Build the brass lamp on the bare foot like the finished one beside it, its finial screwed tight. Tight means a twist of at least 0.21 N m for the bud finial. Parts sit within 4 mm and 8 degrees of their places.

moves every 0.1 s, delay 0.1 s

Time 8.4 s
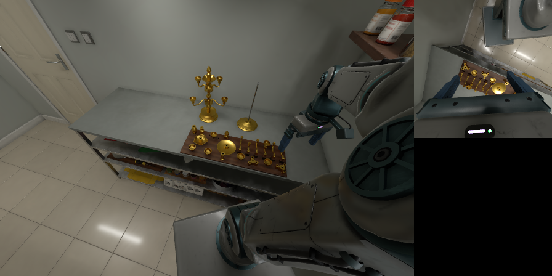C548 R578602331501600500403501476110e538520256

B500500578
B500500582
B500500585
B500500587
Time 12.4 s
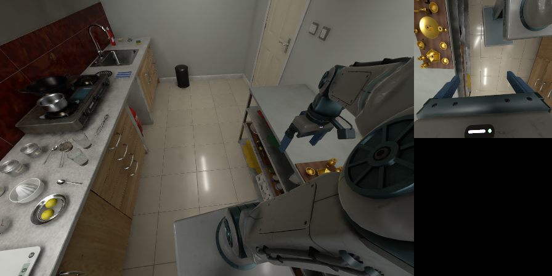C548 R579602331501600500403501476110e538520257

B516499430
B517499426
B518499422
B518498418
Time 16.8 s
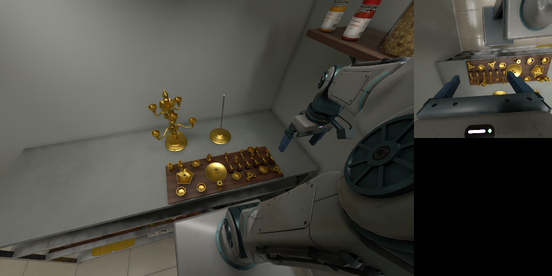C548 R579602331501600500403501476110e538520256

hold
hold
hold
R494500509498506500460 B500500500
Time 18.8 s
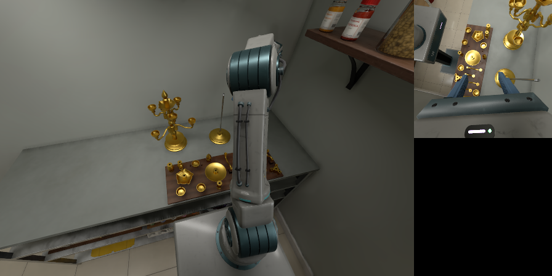C548 R534604399454586478459501591070e526541333

R469500548498528511500
R469500547500528510500
R472500545500527510500
R479499535501521508500
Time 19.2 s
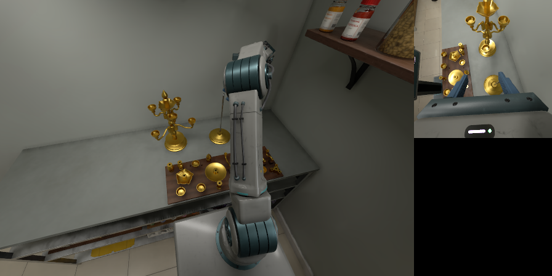C548 R521605418437578497497501600070e524547339

R486500523501514505500
R493499511502507503500
R498499503501503501500
hold
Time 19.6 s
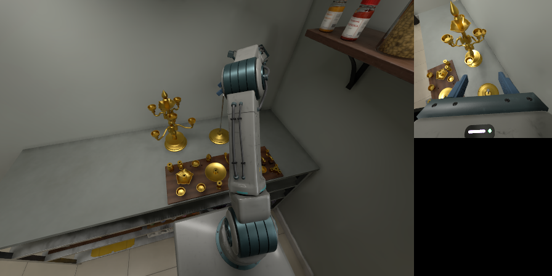C548 R515605426432573509514500599070e524547340

hold
hold
hold
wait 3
R494506491500501500500
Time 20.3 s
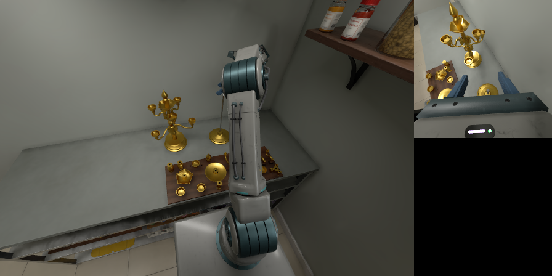C548 R515605426432573509514500599070e524547340

R488513479
R483521466500502500500
R483527459500503500476
R485533456500503500500
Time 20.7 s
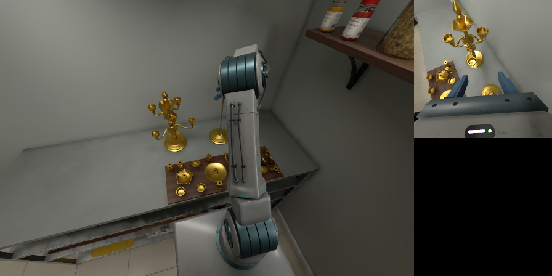C548 R511611417432573511516500599070e519539331

R488535455500502500500
R493538456500502499500e494488481
R497540457499503499500
R499541458499503500500
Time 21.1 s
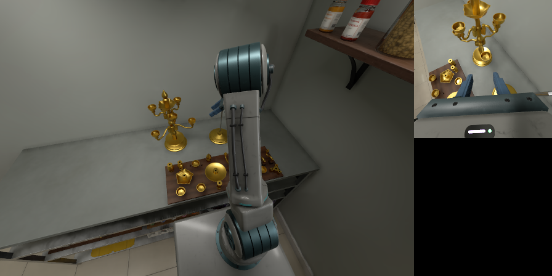C548 R506626399433573514520499598046e517534322

R502541459500503500500
R506542460500502500500
R507542461499502499500
R508543462499503499500
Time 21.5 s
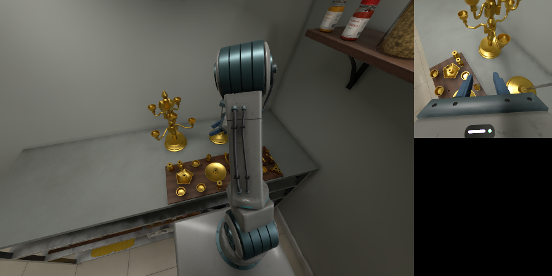C548 R507643382433573517524500597046e519534323

R508544462500503500500
R509545463500503500500e502518526
R508546465
R506548469500502499500
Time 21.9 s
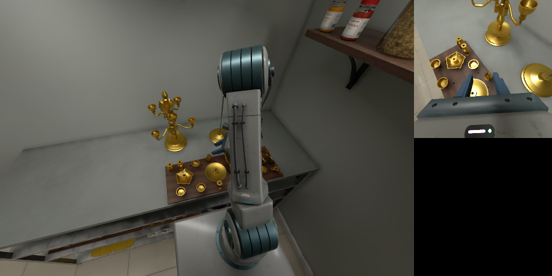C548 R511662366434573520528500596046e520541332

R506548473
R505541481500501500500
R502530490
R501518496
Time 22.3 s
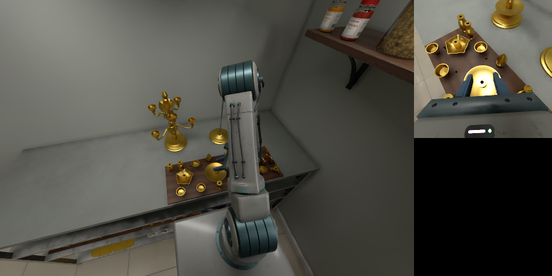C548 R512678357435573521530500595046e522552344

R500510499
hold
hold
hold
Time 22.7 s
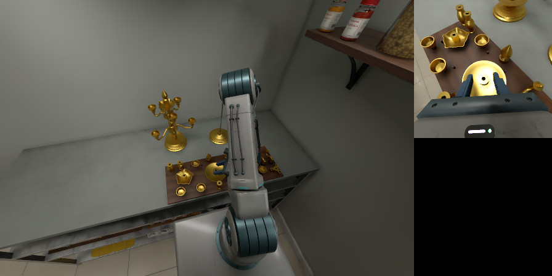C548 R513684356435573521530500595046e523557348

hold
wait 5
R498507501
R496513501
R496515501
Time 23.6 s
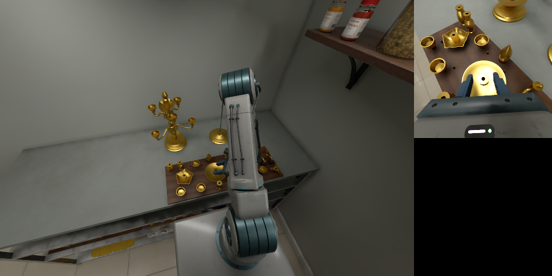C548 R512684357435573521530500595046e523558349

R498513501
R499508500
hold
hold
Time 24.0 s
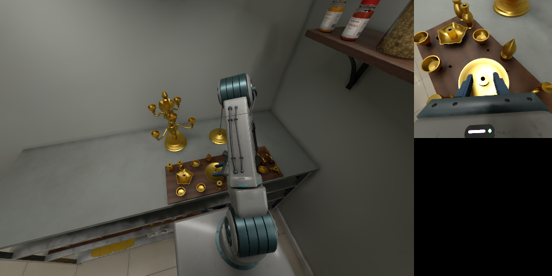C548 R511690357435573521530500595046e522563352

R500499500500500500460
R500500500500500500460
R500500500500501500466
hold
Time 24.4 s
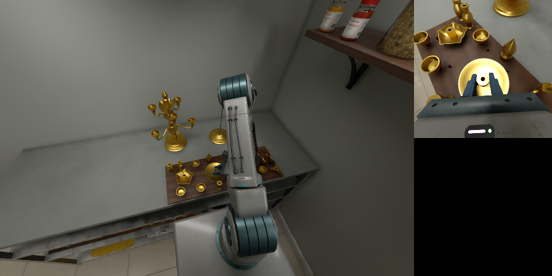C548 R511689357435573521530500595027e522563352

hold
hold
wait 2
R500491500e495492494
R500480501
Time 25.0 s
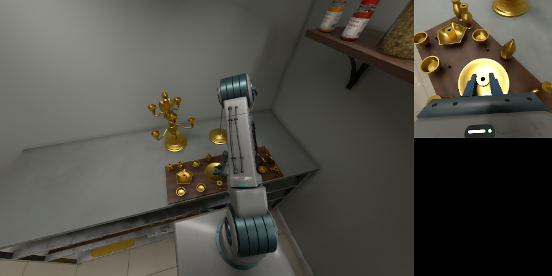C548 R511689357435573521531500595027e522562351

R501466505500499500500
R502456510
R503450518500498500500
R503450523500498500500
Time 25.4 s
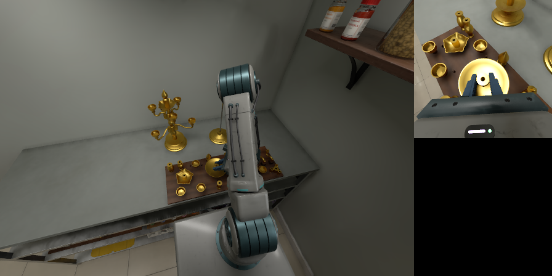C548 R512675359435573520530500595027e521546338

R503452527500498500500
R504454530500498500500
R504455532500497501500e498483477
R504455533500497501500e497488483
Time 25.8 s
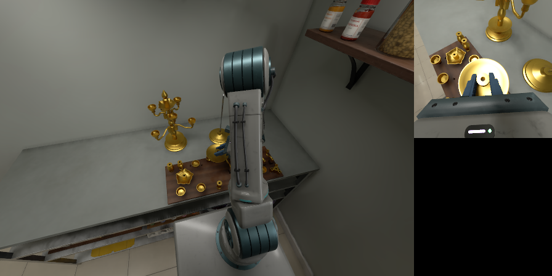C548 R513655371435573518526500596027e521536326

R504456534500497501500
R504456534
R505457534501498500500
R505457534501497500500
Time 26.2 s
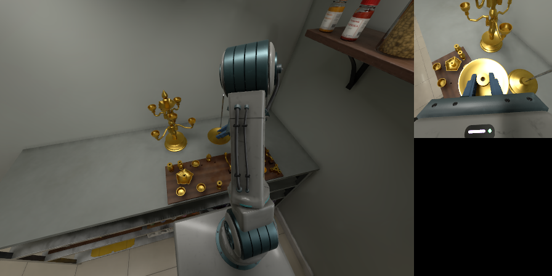C548 R515639383434573515523500597027e521533322

R505457535500497500500
R505458536500498501500
R505458536500498501500
R505459536501497500500
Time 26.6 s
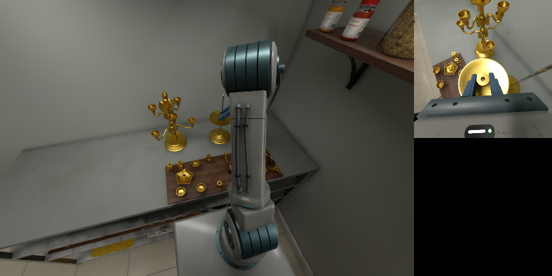C548 R517619399433573513519500598027e522534323

R505460537501497500500
R505464539500497501500
R506478542500498501500
R506494544
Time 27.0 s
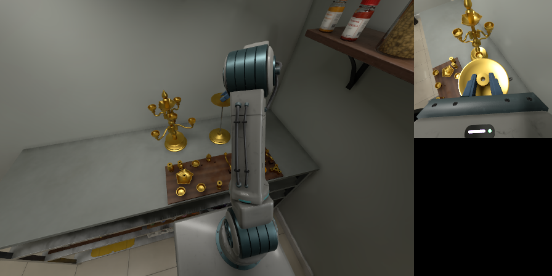C548 R519604415433573510515501599027e525541333

R504504535e505527530
R503506523
R501504511501500500500
hold
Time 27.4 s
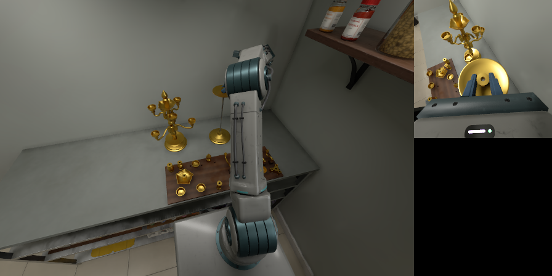C548 R521605427432573510514500599027e526549342

hold
R500499499
hold
hold
R500502500503500500500
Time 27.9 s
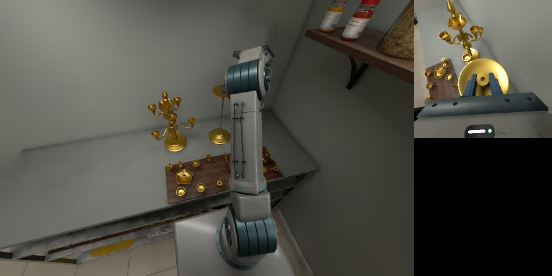C548 R521605428433573510514500599027e526549342

R500505499505500499500
R500507499504500499500
R501506499
R501504500
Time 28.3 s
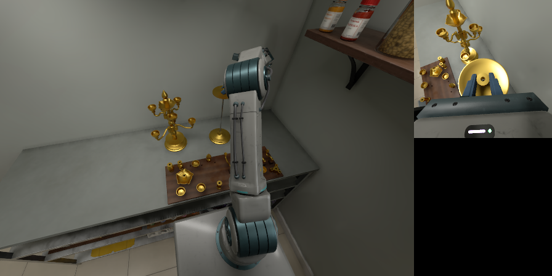C548 R521608428433573513514495599027e525548341

hold
hold
hold
R500502500
R500504499
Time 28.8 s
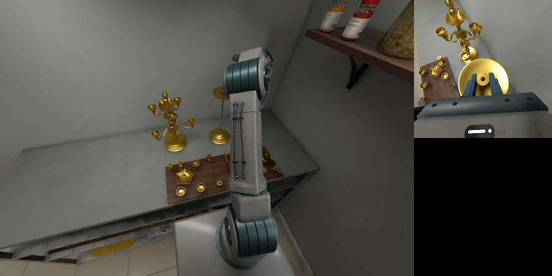C548 R521609428433573513514495599027e525548341

R500508499
R500509499
R500507499
hold
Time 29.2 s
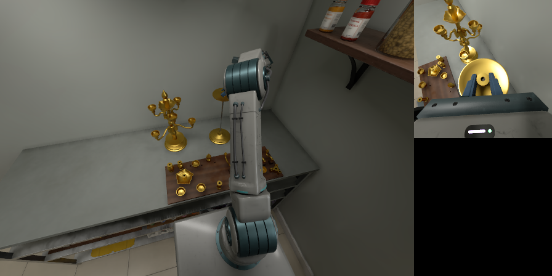C548 R521612427433573514514495599027e525549341

hold
hold
R501510500497500501500
R501523500495500501500
R501539501
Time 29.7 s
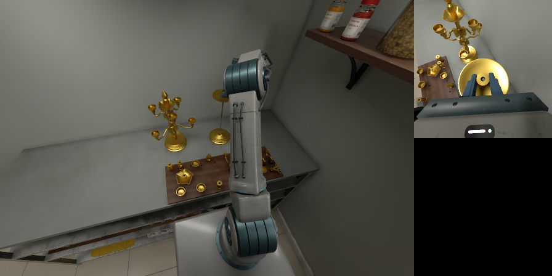C548 R521615428433573512514497599027e526551344

R500548500498500500500
R500554500
R500555500e498522516
R501554500e498524516
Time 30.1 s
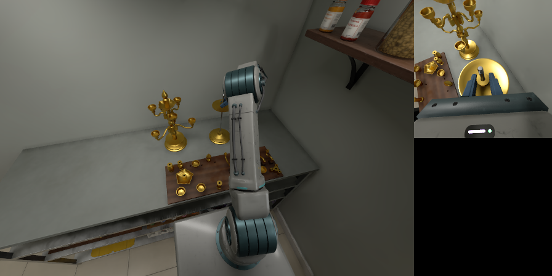C548 R521632428432573510514500599027e526557348

R500554500e500525516
R501554500e502526516
R501554500e503528516
R500554500e503529515
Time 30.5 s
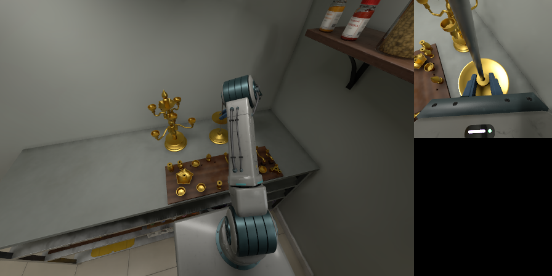C548 R521654428432573509514500599027e526567355

R500551500e504530514
R500541499e503525511
R501530500
R500519500
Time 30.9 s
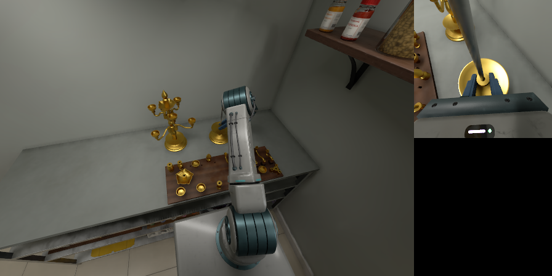C548 R521677428432573509514500599027e527581361

R500514500
R500507500
hold
hold
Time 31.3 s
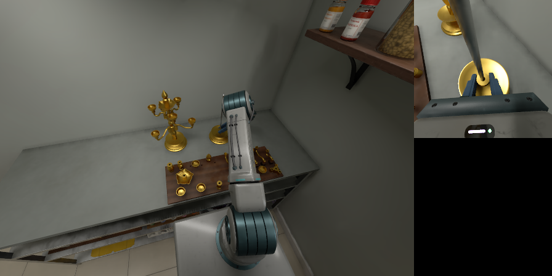C548 R521681428432573510514500599027e528583362

R501501499500500500513
hold
hold
hold
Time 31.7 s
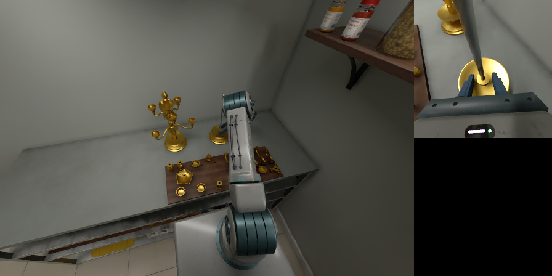C548 R521682428432573510514500599040e528583362

R499499500
hold
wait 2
R507493499
R514485496
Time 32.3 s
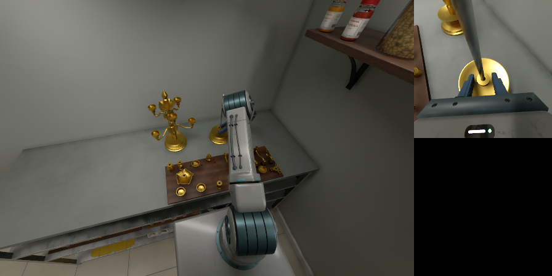C548 R522681427432573510514500599040e528582362

R519476486500499500500
R517473474500498500500
R504479461500496500500
R487488455500495500518e486469484
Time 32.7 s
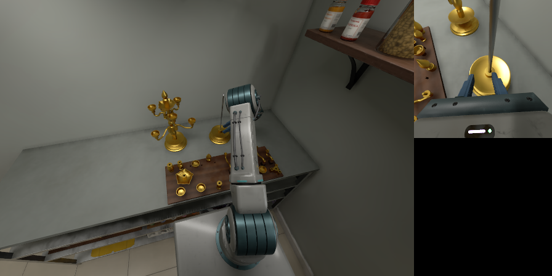C548 R528672420432573509513500599040e530575359

R471494455500494500500e478472484
R462495459500494500500e476475484
R457496463499494500500
R455496466499494500500
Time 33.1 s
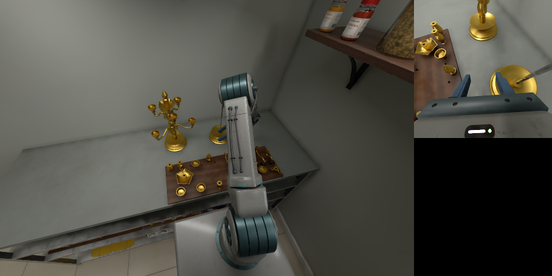C548 R514669401432573503504499600058e521561350

R454496468499494500500
R454495468500495500500
R454495469500495500500
R453495470500494500500e476486482
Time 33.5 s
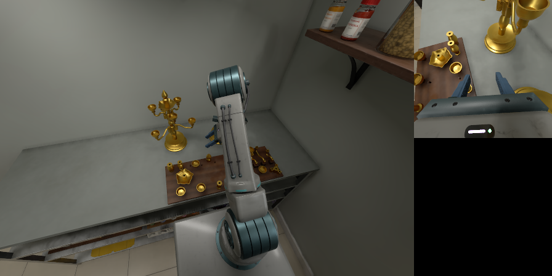C548 R495667388432573498497500600058e512553343

R452496471500494500500e475488482
R452496471499495500500
R453495471499495500500
R454496471500495500500
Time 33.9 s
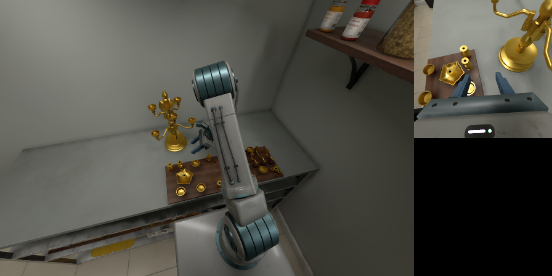C548 R475665376432573492489500599058e503548335

R453498471500495500500
R453501471500495500500
R455507472500495500500
R460514475500495500500e477507495
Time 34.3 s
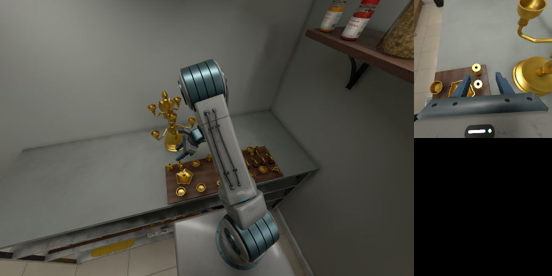C548 R456666364433573488482500598058e496545329

R472519483
R485519492500498500500
R496514498
R500508500
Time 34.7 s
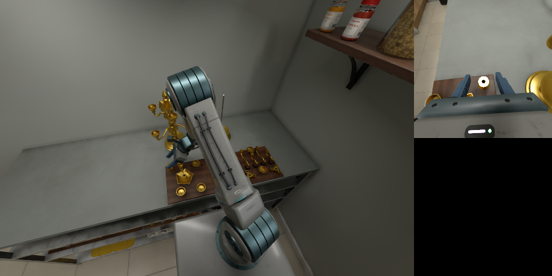C548 R448673359434573485478500598058e490549330

hold
hold
hold
R500506500
R500514500
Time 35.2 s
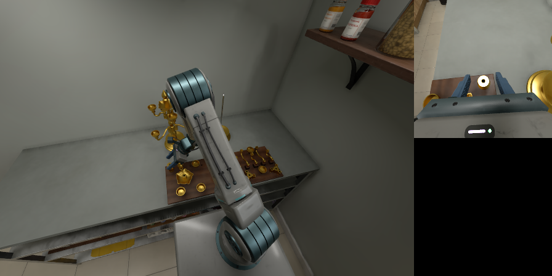C548 R448674359434573485478500598058e490551332

R500522500
R501525500
R501521500
R500514500
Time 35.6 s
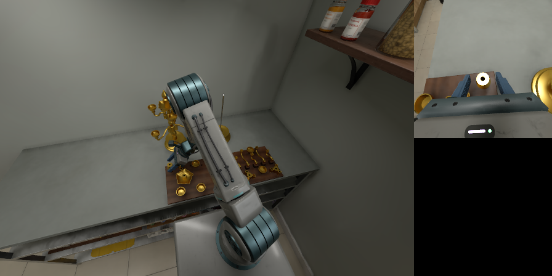C548 R448682359434573485478500598058e488557336

R500506500
hold
hold
R500500500500500500460
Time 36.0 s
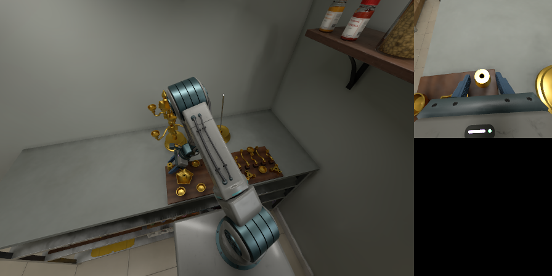C548 R448686359434573485478500598058e487560338

R500500500500500500460
R500500500500500500460
R500500500500500500490
R500500500500500500490
R500500500500500500490
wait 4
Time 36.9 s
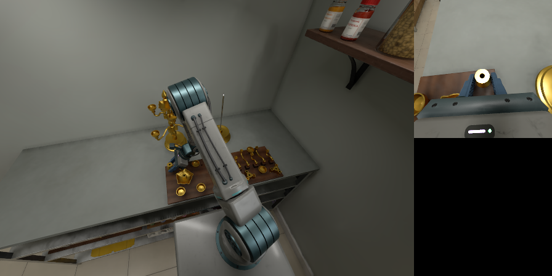C548 R448686359433573485478500598037e487560338

R500491500
R501480500
R504464503500501500500
R509453508e513468477
R516450515500502501500e517469477
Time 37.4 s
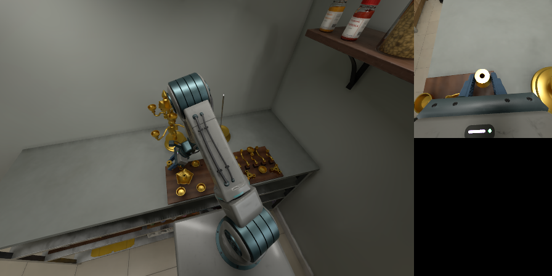C548 R449678360434573486479500598037e490554334

R522454520500504501500
R528458526500505500500
R531461529500505500500
R532463530500505500500
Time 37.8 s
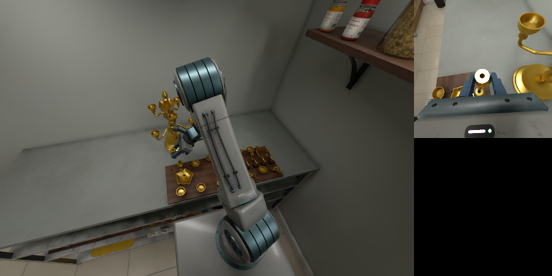C548 R459657369433573489484500599037e500540325

R532464530500505501500
R532464530500505501500
R532464529500505500500
R532464529500505500500
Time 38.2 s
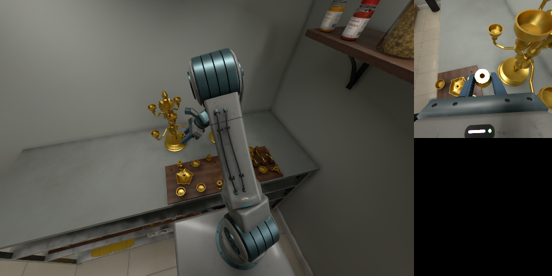C548 R472642381432573494492500600037e507536323

R532463530500505500500
R532464530500505500500
R532464530500505500500
R532464530500505501500e509501505
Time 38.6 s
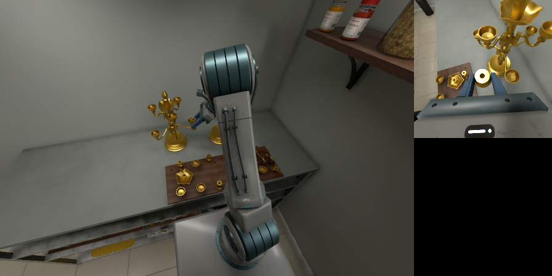C548 R485628393432574499499500600037e513535322

R532463530500505501500
R532464530500505500500
R532464529501505500500
R532465530501505500500
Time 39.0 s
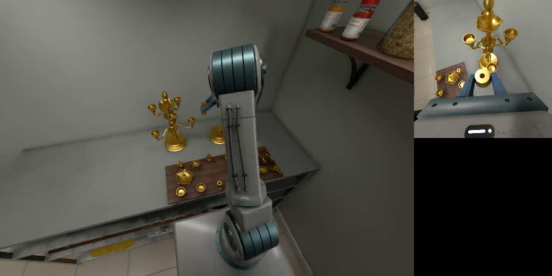C548 R499613406432574503506501600037e517536326

R531467531500505501500
R528474533500505501500
R524482534500504501500
R516492529
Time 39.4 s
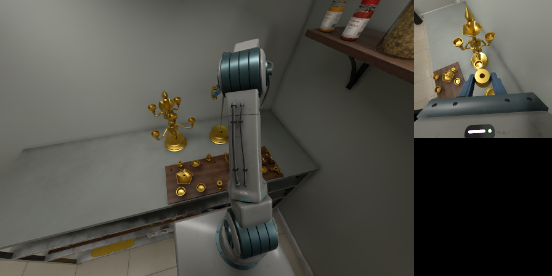C548 R510602417432573508512500599037e521540331

R508500522501501500500
R502502512
hold
hold
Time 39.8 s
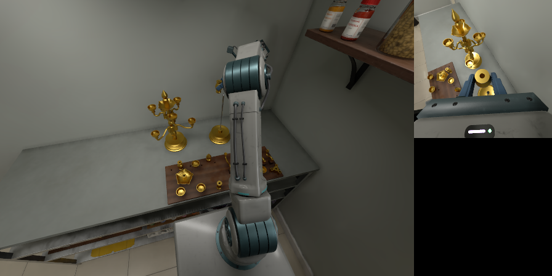C548 R514601427433573510514500599037e524546338

R501499499
hold
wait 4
R506501500501500500500
R513502501503500500500
